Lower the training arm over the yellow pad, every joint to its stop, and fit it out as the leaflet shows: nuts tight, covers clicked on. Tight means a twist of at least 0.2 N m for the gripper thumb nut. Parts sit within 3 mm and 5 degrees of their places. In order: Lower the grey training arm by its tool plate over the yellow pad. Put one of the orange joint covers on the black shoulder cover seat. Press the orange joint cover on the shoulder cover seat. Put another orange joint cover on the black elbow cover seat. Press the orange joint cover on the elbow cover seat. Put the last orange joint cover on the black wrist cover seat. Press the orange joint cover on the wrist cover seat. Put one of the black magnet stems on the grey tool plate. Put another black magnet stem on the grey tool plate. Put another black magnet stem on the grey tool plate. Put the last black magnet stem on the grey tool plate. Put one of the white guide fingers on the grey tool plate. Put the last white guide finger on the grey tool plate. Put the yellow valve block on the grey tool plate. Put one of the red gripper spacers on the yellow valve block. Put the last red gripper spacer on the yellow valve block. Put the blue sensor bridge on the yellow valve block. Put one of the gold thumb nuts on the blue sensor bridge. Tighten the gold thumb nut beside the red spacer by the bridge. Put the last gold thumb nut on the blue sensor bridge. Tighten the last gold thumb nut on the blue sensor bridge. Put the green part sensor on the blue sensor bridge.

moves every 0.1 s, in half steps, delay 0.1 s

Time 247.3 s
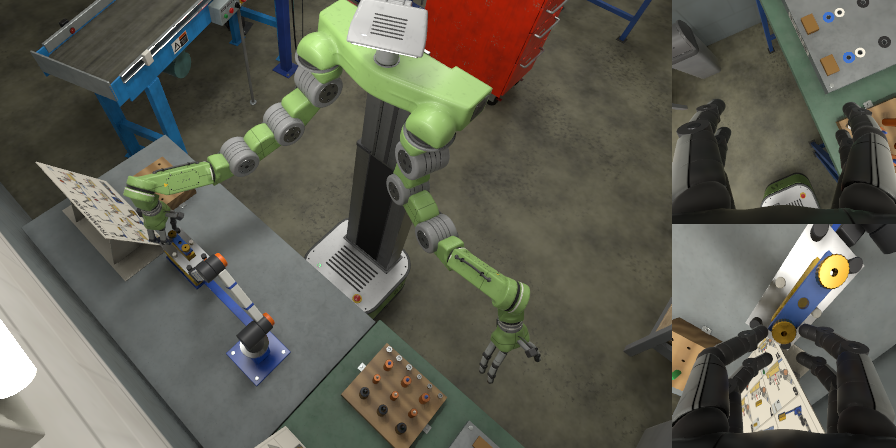C560 R375824431500600500502500400033t518475647i518525647m482523646r482477646e439775474 L633806322523587455407505463126t518574647i518426647m482426647r482574647e588784412

R509498485500384500500
R511498487500384500500
R513498491500382500500
R518498496500384500500
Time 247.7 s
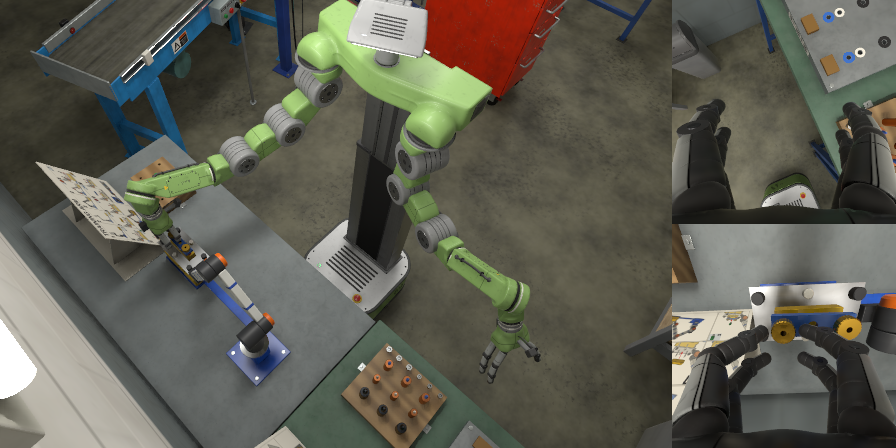C560 R377823428500600500579500438033t518475647i518525647m482524646r482476646e439772472 L633806322523587455407505463126t518574647i518426647m482426647r482574647e588784412

R518498498500384500500
R518500502498382500500
R519500506498384500500
R517500510500384500500
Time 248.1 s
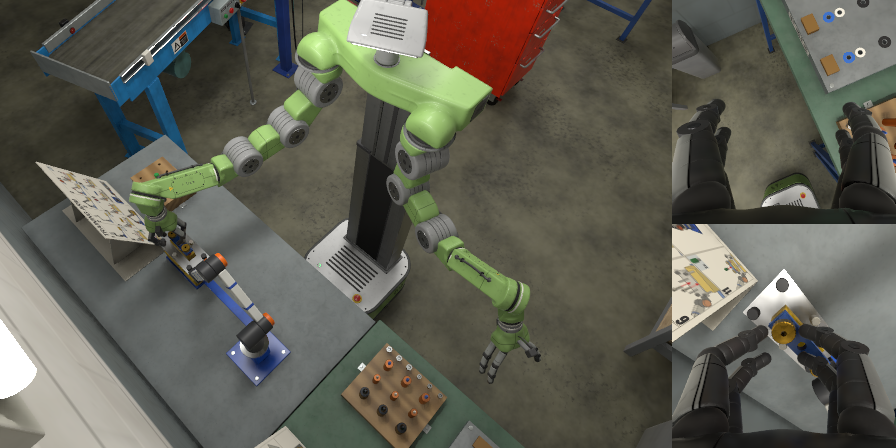C560 R381824427500600500598500521033t518475647i518525647m482524646r482476646e442772472 L633806322523587456407505463126t518574647i518426647m482426647r482574647e588784412

R515498513500382502500
R513498515500382500500
R510500517500384500500
R506498520500384500500
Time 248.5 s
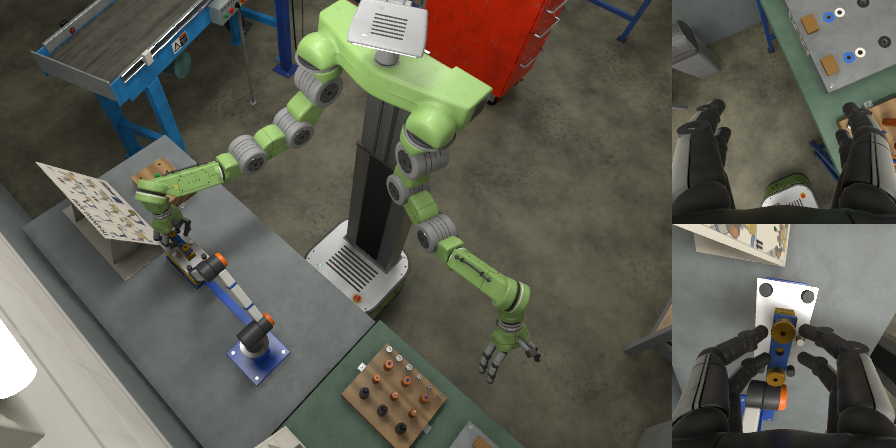C560 R384823429500600500546500589033t518475647i518525647m482524646r482476646e445773474 L633806322523587456407505463126t518574647i518426647m482426647r482574647e588784412

R502498522500382500500
R498500520500382500500
R496500518500384500500
R494498517500396500500
